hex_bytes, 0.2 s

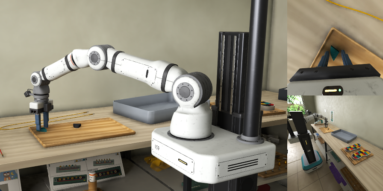R -465 464 1636, -1 100 0, 41 0 91, 40. Base. Camera 492, 0 19 98, 100 -1 0

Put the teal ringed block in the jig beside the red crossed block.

7FF800806800800800C80800800800
